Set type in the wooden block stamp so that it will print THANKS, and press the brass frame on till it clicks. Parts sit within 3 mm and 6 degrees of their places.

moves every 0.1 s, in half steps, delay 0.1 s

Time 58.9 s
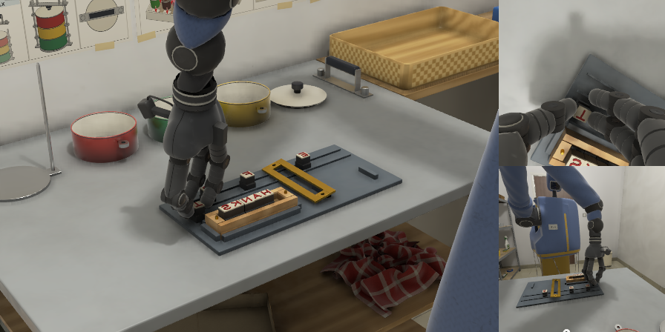C527 R475651520492598520546486588012t500483677i515517678m485518678e536495564

R501474498t500502499i500500499m500498499
R499458496500504500500t500505498i500499499m500496498
R499458496500514500500t500509497i500497498m500493498e513478494
R499472496499528498500e502490493
R497486497498548499500m500492498e491508497
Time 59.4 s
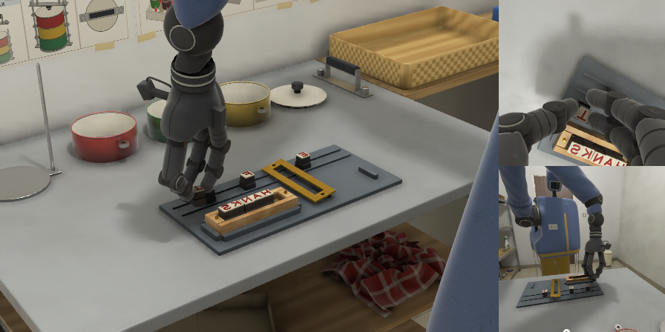C527 R475643520493598520552486584008t500485676i515513676m485518678e540491563

R495496497498564499500e482520501
R495498497500570500500t500505498i500499500m500491497
R494500495502570499500
R496504495504556499500
R499512496504538499500
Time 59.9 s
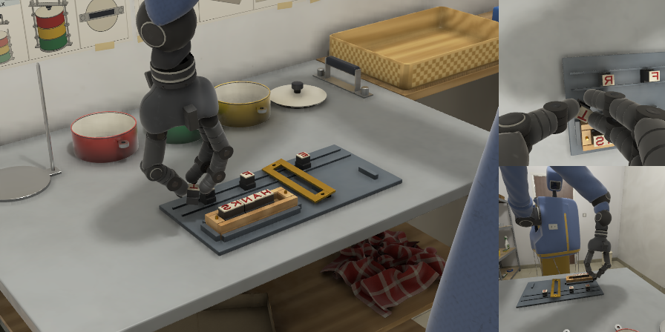C527 R474643519506598520590486542006t500486676i515511676m485518679e536494563

R499524498502518499500e480522497
R501534498
R501530496
R499518496
R499508498
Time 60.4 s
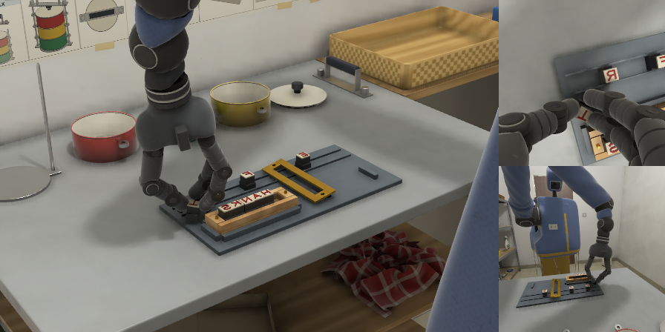C527 R474650519509598520594485531006t500486676i515511676m485518678e531500563

hold
hold
hold
R501498498500510500500t500503499m500495498
R501498498500518500500t500501500m500499500
R499498498500514500500t500498500i500502500m500502500
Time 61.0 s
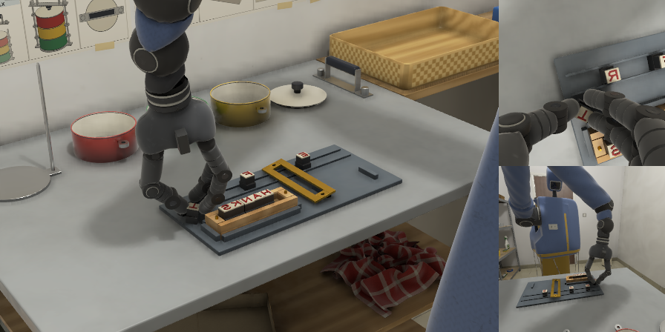C527 R474651519509598520595486528007t500486676i515511676m485518679e530501563

R499494498t500497500i500503500m500503500
R499478498t500496500i500505500m500504500
R499460498500498500500
R501452496498484501500t500496500i500504501m500501500
R501454496496466499500i500504501m500499499e529464498
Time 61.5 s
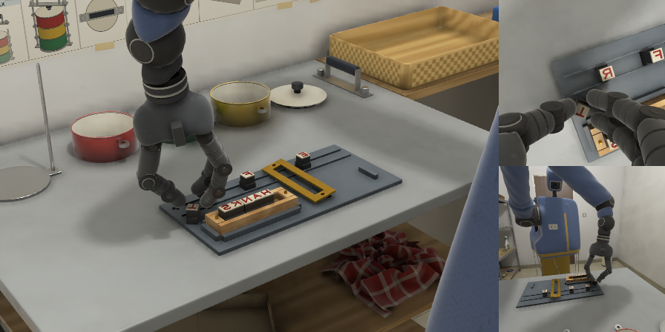C527 R474647519510598519596486523015t500481676i515515676m485523679e532500564

R501470496494442500500t500497500i500504502e530468502
R502488493492422500500e530478510
R502498493492408500500i500502501m500499500e529484514
R500498494494402502500
R500498494499402504500i500501500
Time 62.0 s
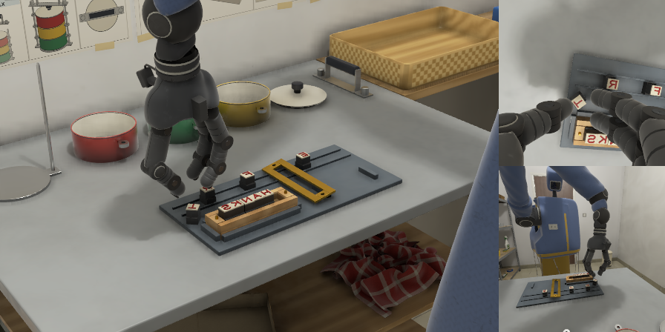C527 R474641518500599516568488573020t500478676i515520678m485521678e540491564

R502498493502402506500e532486518
R504498493504406505500
R502498493506412507500e530490516
R501504496506432505500
R501510496505454503500
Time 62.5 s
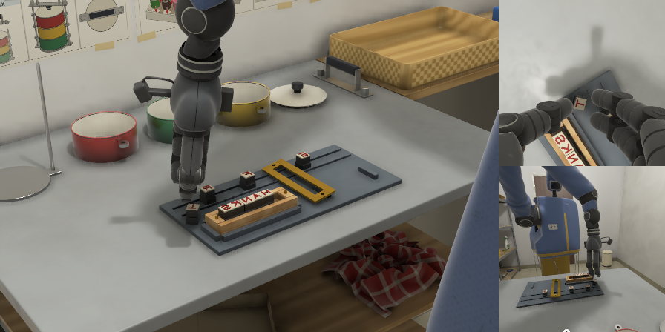C527 R474641517484598511488487598020t500478676i515521678m485521678e548487567

R501518496502476501500
R501522496501492502500
R501514498
R499504498
hold
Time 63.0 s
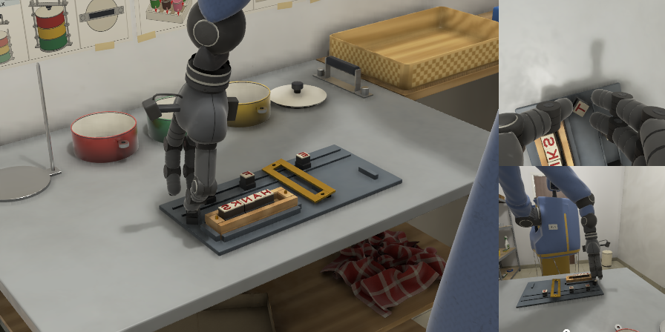C527 R474646517480598509467485593020t500478676i515521678m485521678e547490569

hold
R500510500500504500500
R501522502500506500500
R501526502500504500500
R500518500e488514501
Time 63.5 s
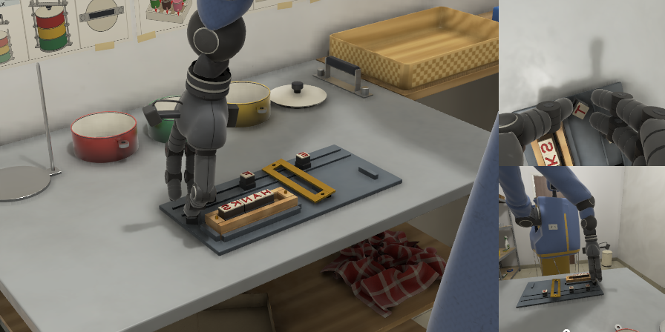C527 R474649517480598509469485594020t500478676i515521678m485521678e546492570

R499508498
R501500496
hold
hold
Rt500504500i500496500m500496500
R501498498m500495500
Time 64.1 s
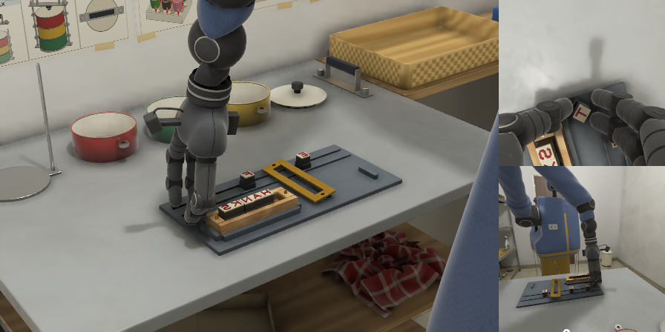C527 R474651517480598509470485594020t500478676i515521678m485521678e544493570

Rt500504500i500496500m500495500
Rt500504500i500495500m500495500
R501496496t500504500m500496500
R501492496t500501500i500500499m500499500
R499474498t500503498i500499499m500497498
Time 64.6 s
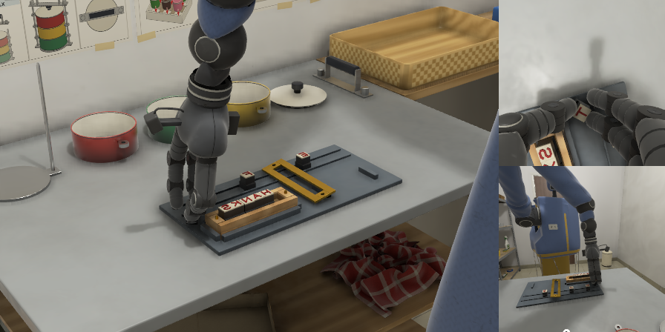C527 R474651517480598509470485594010t500483677i515515678m485516679e544493570

R499454498t500505497i500498498m500495497
R501446498t500506497i500497499m500494497
R503452497500502500500i500497499m500494498
R506470500498516499500e518484499
R515488502494534495500
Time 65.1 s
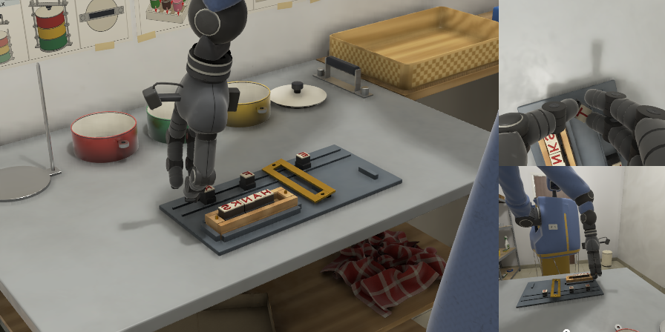C527 R474641517480598509470485594007t500484675i515512676m485515678e550487569

R525498507490556495500m500493498
R536498508488574493500e512514526
R543498510487586491500e511514524
R545498510491592490500e509514522
R545498512493594490500e509518522
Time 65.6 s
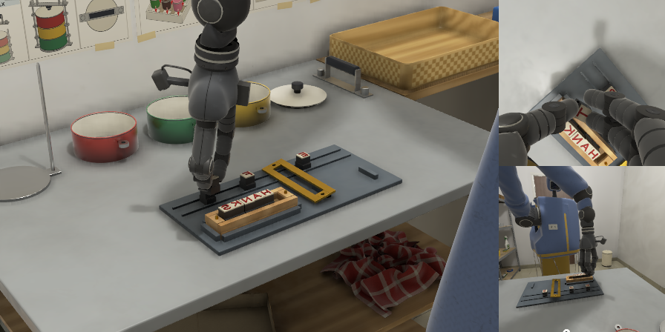C527 R482640520490599508524494597006t500484675i515511676m485515678e553488573

R545498510497594488500e509518522
R545498512499594488500e506518521
R545500512502596487500e504518520
R545498512505596488500e505516517
R545500510509594487500e505518517
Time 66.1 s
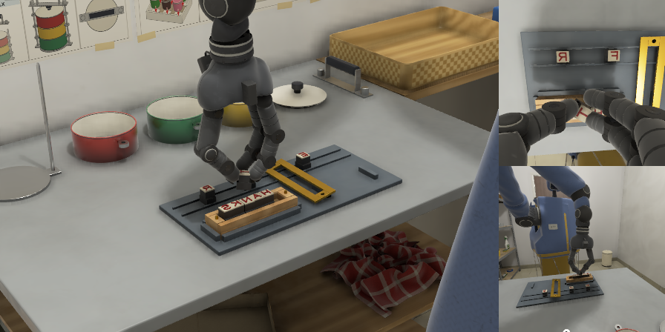C527 R494639524506600507590492544006t500484675i515511676m485515678e556491579

R545498510511590488500e503518518
R540500509513584488500e501518516
R531500507512564490500e501512512
R520502504508544493500e498512509
R511502501505524496500
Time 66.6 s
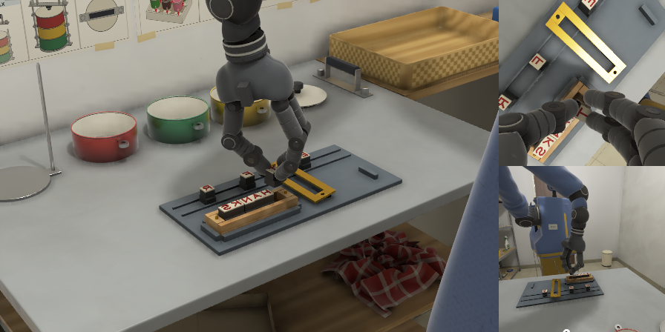C527 R505640527520598505593483468006t500484675i515511676m485515678e558495583

R503504497
hold
hold
hold
R498508499497498497500
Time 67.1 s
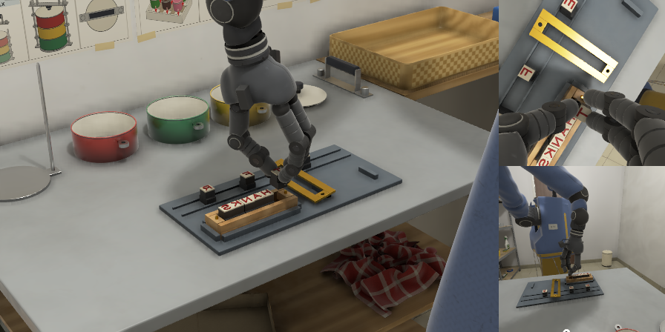C527 R507641527522597505589482458006t500484675i515511676m485515678e557496584

R495518497494496493500
R493516496
R494508495
R498504494
R501504496
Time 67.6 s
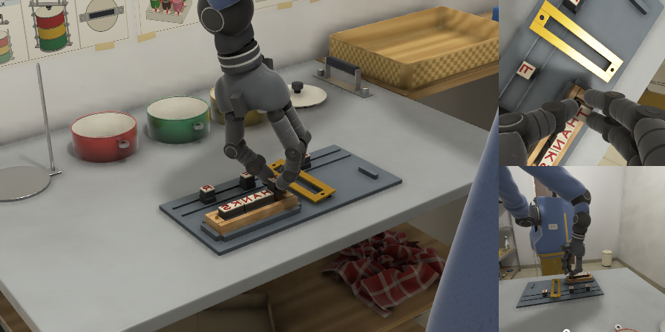C527 R505644527525597503589478460006t500484675i515511676m485515678e555499584

R501506498
R499510498
R499510498
R501508498
R501504498
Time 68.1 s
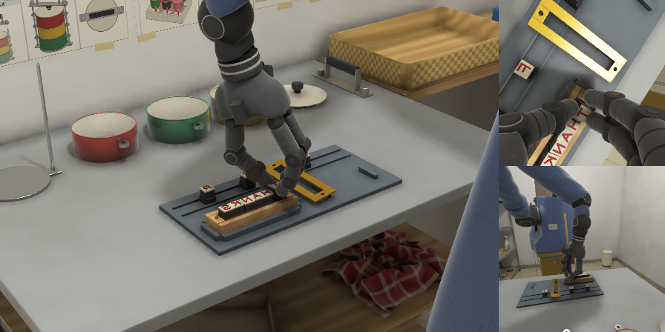C527 R505647527525597503589478460006t500484675i515511676m485515678e553501585

hold
Rt500503500m500492497
hold
R501500498500502500500t500502500m500494498
R502502499500510500500t500501499m500498499
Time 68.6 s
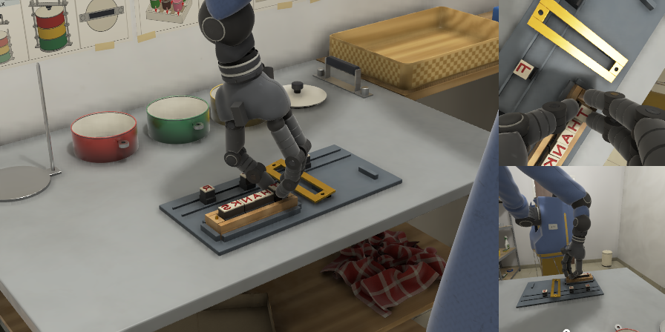C527 R505647527525597503589479460006t500485675i515511676m485516678e553502585

R504502499500516500500t500499499i500501500m500501500
R504502499500514500500t500497500i500502500m500502500
R501496498t500496500i500504500m500503500
R501480498e509488495
R501464498501500502500t500497501i500504501m500502500e522476496
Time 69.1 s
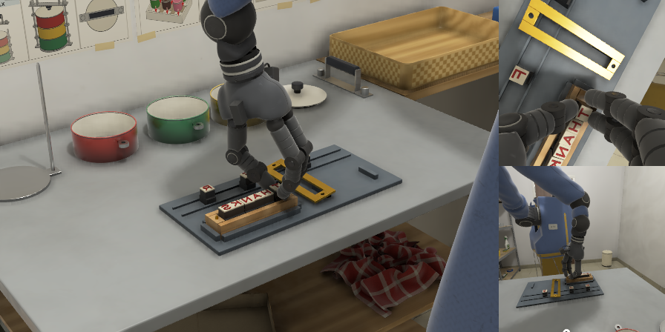C527 R506647527524597500585479452010t500483675i515513676m485518678e555503587

R503460497501500516500t500498501i500504501m500502500e553476516
R503466497498500530500t500497502i500505502
R506474498499500534500
R504480499500500527500i500503501
R501488496499500517500t500499500
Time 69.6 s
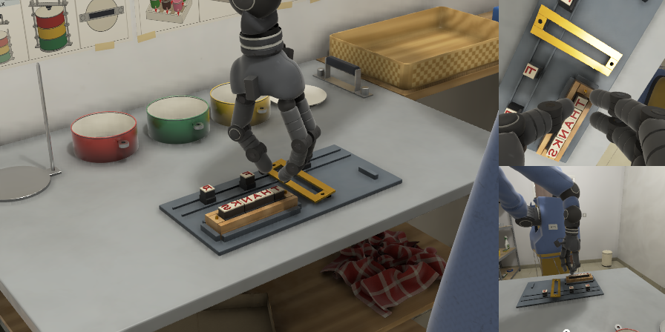C527 R506639527507600500588494452019t500479677i515519678m485521678e569498591

hold
Ri500501500
hold
hold
R501498498
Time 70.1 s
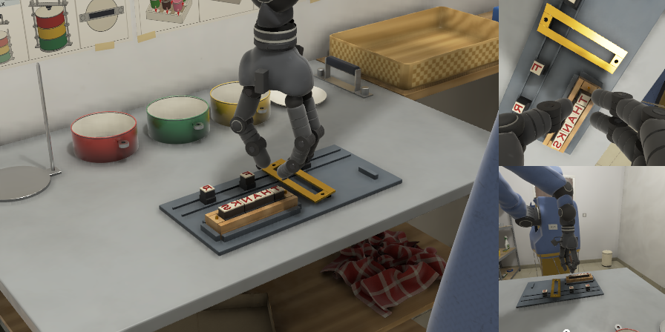C527 R506638527500600500588500452020t500478677i515521678m485521678e574498594

Rt500496501i500504501m500503501
Rt500480506i500520505m500520505
Rt500455506i500539505m500544505
Rt500444501i500558500m500553501
Rt500450495i500552496m500550495
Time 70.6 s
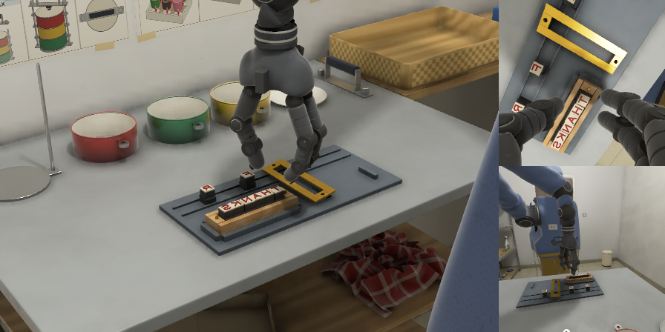C527 R506638527500600500588500452058t500458682i515539683m485540683e574498594

Rt500471494
Rt500486495i500514496m500516495
Rm500506498
hold
R501498498502498499500t500508500i500492500m500492500
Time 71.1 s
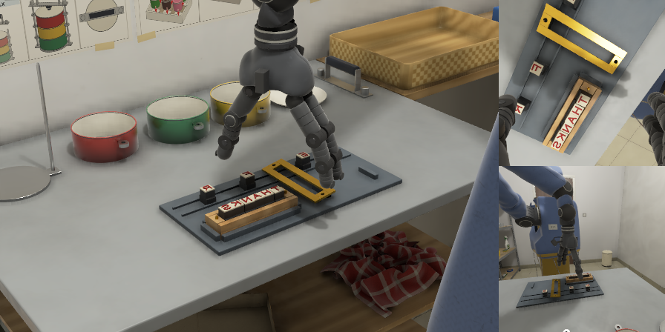C527 R506638527500600500588500452152t500409677i515590679m485589678e574498594

R502498501502492499500t500513500i500488500m500488500
R504498505501486498500t500512500i500489500m500489500
R505498509501480498500t500509499i500490499m500490499
R505498511503476497500t500506500i500490500m500489500e504494499
R506498513503472497500t500506500i500489500m500489500e505492496
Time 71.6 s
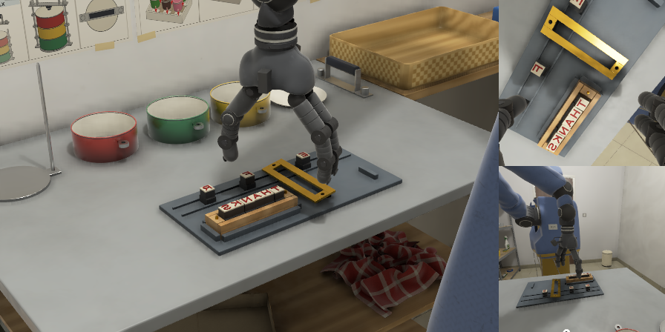C527 R507638529501600501592499461132t500422677i515577679m485577678e574498594

R508498512503472497500t500506500i500489500m500488500e506494498
R508498514503472497500t500507500i500489500m500489500e504496501
R508498514503472495500t500507500i500489500m500489500e502496499
R506498513503470495500t500508500i500489500m500488500e502498499
R506498513501472496500t500508500i500489500m500488500e504498499
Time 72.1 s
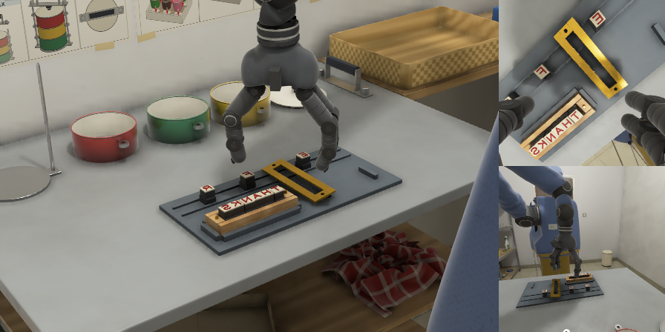C527 R509638533504600504599497486105t500432677i515560678m485559678e575495593

R508496512501472496500t500509500i500489498m500488497
R508498512503472495500t500509499i500488492m500488490
R508498512503472495500t500509500i500488487m500487484
R508498512501472496500t500509500i500489484m500492488
R508498512501472496500t500512493i500496492m500497492
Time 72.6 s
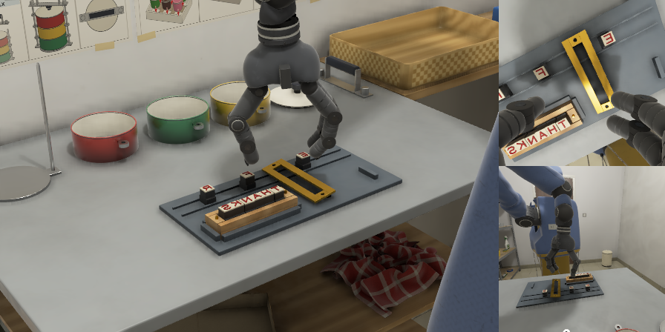C527 R511638537507600506599492513072t500445676i515541671m485539669e575494592

R508498514503472495500t500512489i500497494m500499496
R508498514503472495500t500512485e500492494
R508498512500472494500t500508493i500498498m500498499
R508498512500472494500t500503502i500497499m500497499
R506498513500472494500t500499501i500501500m500500499
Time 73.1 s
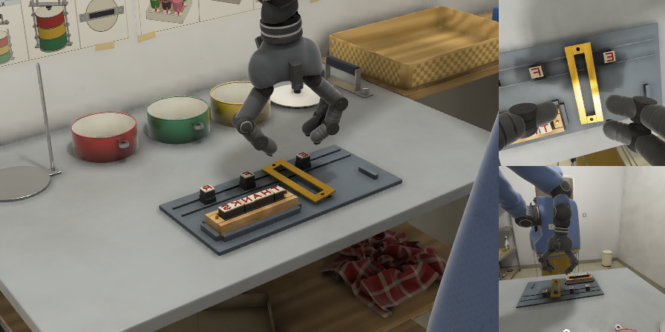C527 R513638542510599509592488538049t500463663i515534660m485535660e576492591

R506498513501472496500t500501495i500501500m500501500
R505500509501478496500t500500494
R506504505501484496500t500500496
R503512503501490498500t500500498
R502520499e492526515
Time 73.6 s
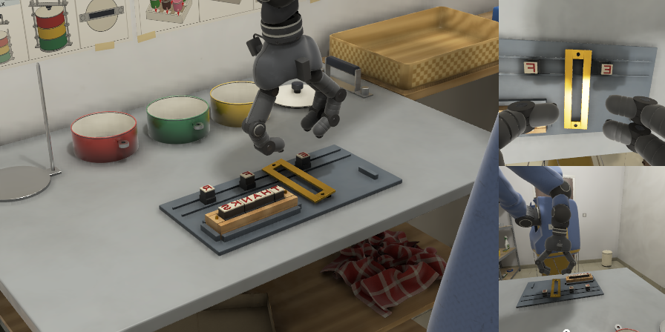C527 R514639545512599511580484557048t500464660i515534660m485534660e576492590

R501518498e493530519
R501508498500500500500
hold
hold
R501518498499502498500
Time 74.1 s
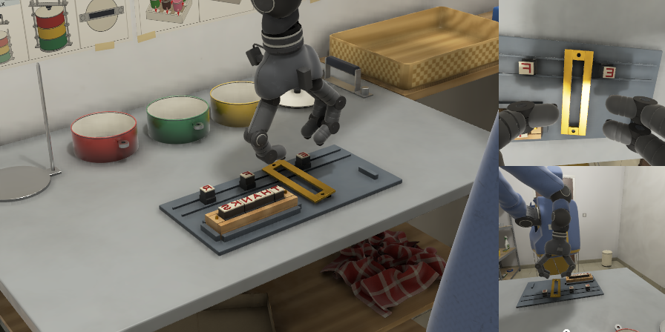C527 R515642546512599511579483559048t500464659i515534660m485534660e574495592

R504540499499504498500
R504556499
R501554498e473556522
R501542496e483560528
R501526496500500500500e493550525
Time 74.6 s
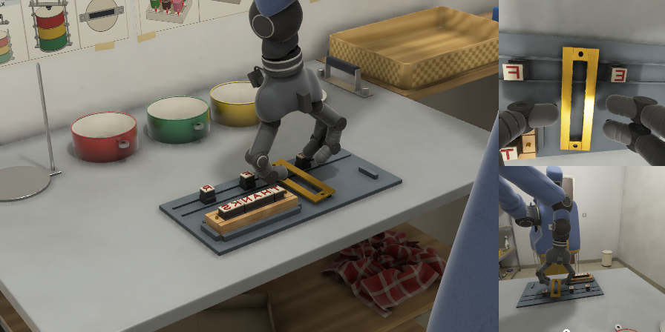C527 R515653546514598511580483558048t500464659i515534660m485534660e569504596

R501510498e498530515
hold
R501498498
hold
Rt500504500i500496500m500496500
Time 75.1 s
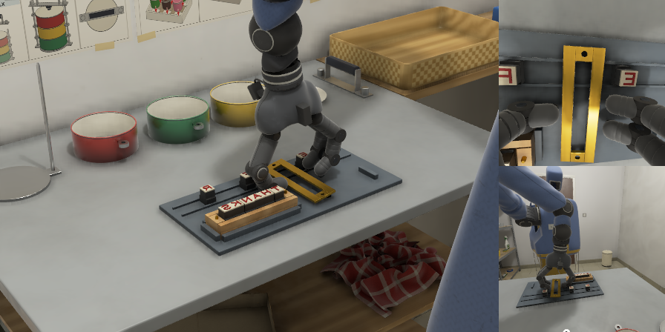C527 R515657545514598511580483558048t500464659i515534660m485534660e568510599

Ri500495500m500495500
Rt500504500i500495500m500495500
Rt500506500i500495500m500495500
Ri500495500m500495500
Rt500499500i500495500m500495500
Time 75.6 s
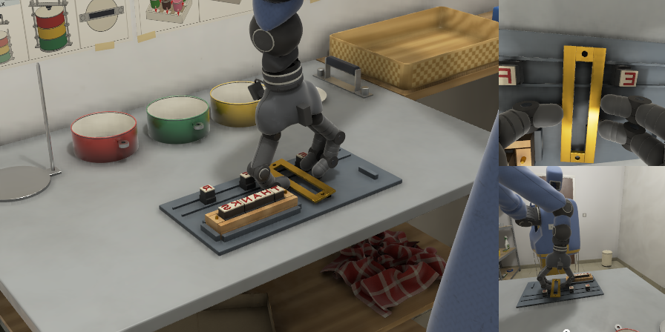C527 R515657545514598511580483558036t500470659i515528660m485528660e568510599

Rt500499500i500499500m500499500
Rt500502498i500498499m500498499
Rt500504498m500500499
Rt500505499i500498499m500498499
Rt500504499
hold
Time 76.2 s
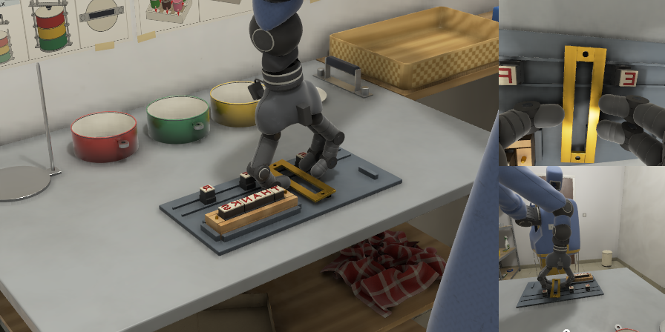C527 R515657545514598511580483558034t500470658i515527660m485527660e568510599

hold
R499492498
R499480498
R501462498
R500448494500502500500t500504499i500496499m500497499
R492446488502514501500
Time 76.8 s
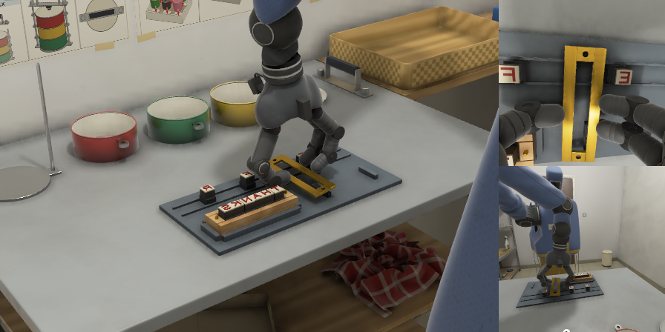C527 R515653546514598510580483558034t500470658i515527660m485527660e570508598

R486456479503532503500t500505498m500496498
R475474466503554510500t500506497i500495498m500495498e496494493
R470490455503572512500e484508496
R468496447503582512500e475518499
R465496446501584512500e475522501
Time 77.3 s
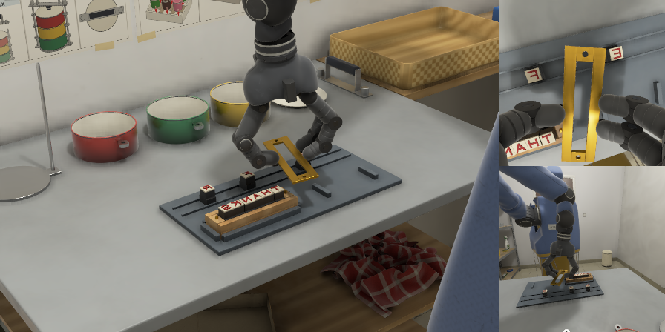C527 R511644539511599508596487524034t500470659i515527660m485527660e570504596

R465496446500586513500e477522500
R465498446499588511500e476526503
R466498448498586509500e475526501
R468498449498582507500e475526501
R472500456497568505500e478526502
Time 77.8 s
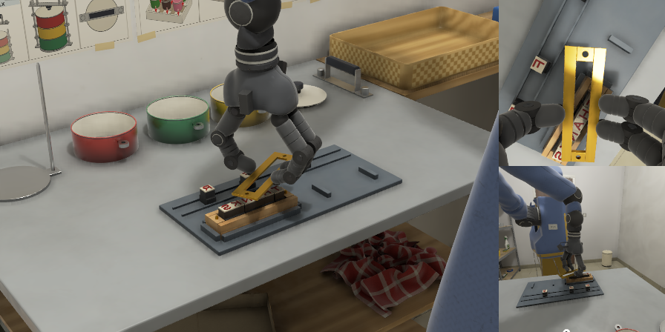C527 R501644525506600502585497448034t500470659i515527660m485527660e562509595

R480504468497548505500e487520504
R491510482497526503500
R498512492
R499508498
hold
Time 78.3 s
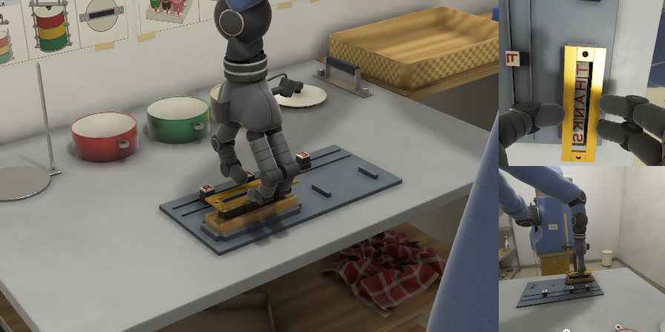C527 R497647518503600499559497419034t500470659i515527660m485527660e557513595

R501498498
hold
hold
R499502498501500502500
R499506498501500504500
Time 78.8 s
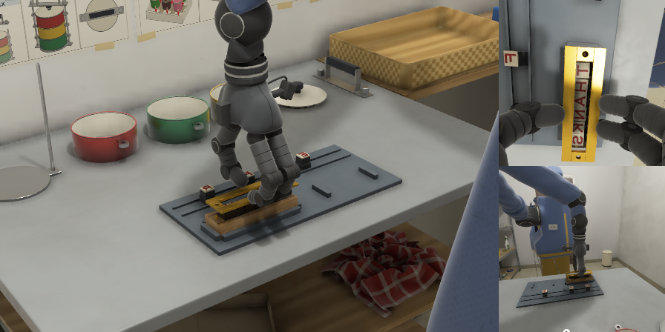C527 R497647518503600498560497420034t500470659i515527660m485527660e557514595

R499506498
R499504498
R499506498
R499508496502502499500
R499510496
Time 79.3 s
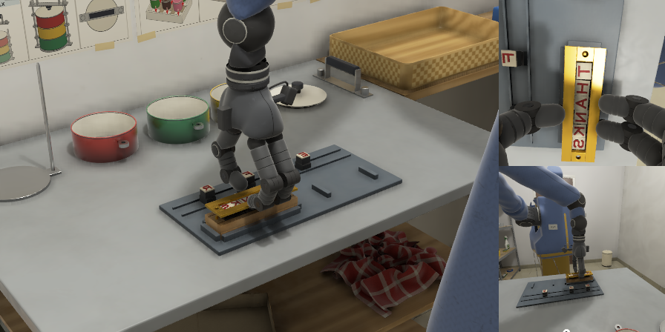C527 R497649518501600499560498420034t500470659i515527660m485527660e557516596

R499510498
R501506498
hold
hold
hold
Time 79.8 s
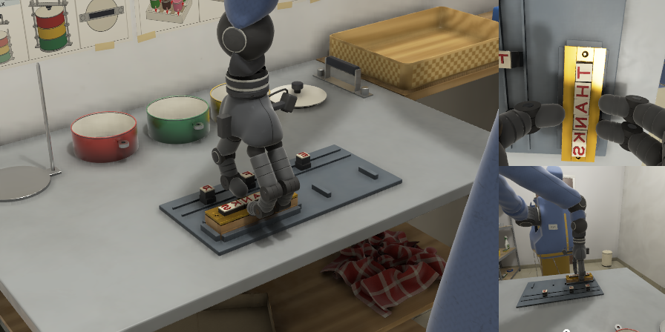C527 R497652518501600500559499419034t500470659i515527660m485527660e555517595

R499508498
R501520498
R501526498
R499530498e488522503
R499528498500500500500e493518504
hold
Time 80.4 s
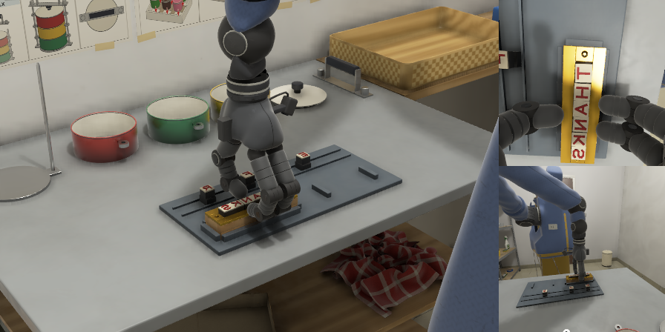C527 R497653518501600499559499419035t500469657i515527658m485527657e554518596

R501516498
R501506498
R501498498
R501490498
R501488498
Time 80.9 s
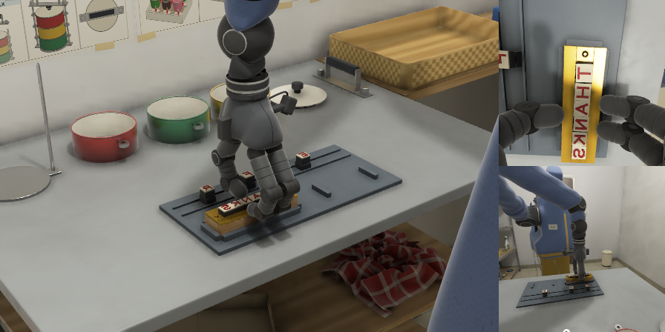C527 R497653518501600499559499419034t500470658i515527659m485527659e555518596

R501488496
R501490496
hold
hold
Rt500507498i500494498m500494498
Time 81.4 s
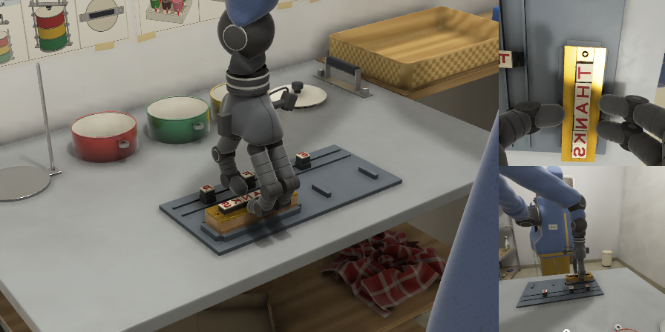C527 R497651518501600499559499419034t500470658i515527660m485527660e556517595

R499498498t500505498i500495498m500495498
R499504498t500502499i500499499m500499499
R501508498t500499499i500501500m500501500
R501506498t500498499i500503500m500503500
Rt500496500i500504500m500504500
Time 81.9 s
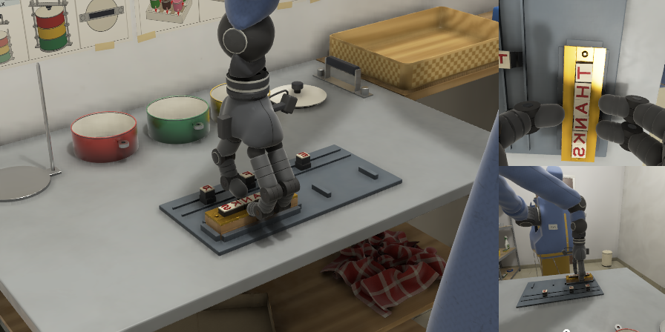C527 R497653518501600499559499419034t500470658i515527660m485527660e555518596

Rt500495500i500505500m500505500
R499496496t500495500i500506500m500506500
R499482496t500497500
R501464498e516476499
R501440498e528460496
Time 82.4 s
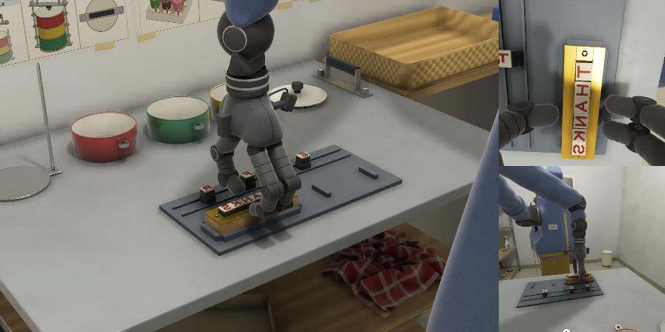C527 R497651518501600499559499419047t500464658i515534660m485534660e555517595

R499420498e536450494
R499404498e543444491
R499398498e547442490
R501414496e539454491
R499434496e527468494
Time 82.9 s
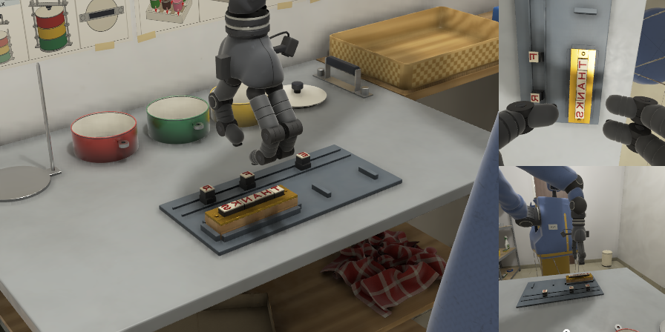C527 R497628518500600499559499419048t500464658i515534660m485535660e565503593

R499464498e514484498
R499488498
hold
hold
hold
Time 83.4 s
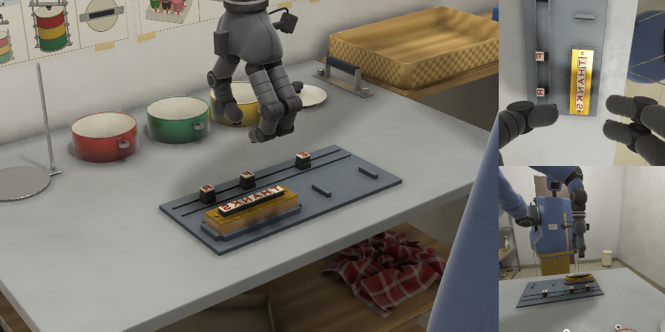C527 R497622518501600499559499419048t500464658i515534660m485535660e569498591

hold
hold
hold
hold
hold
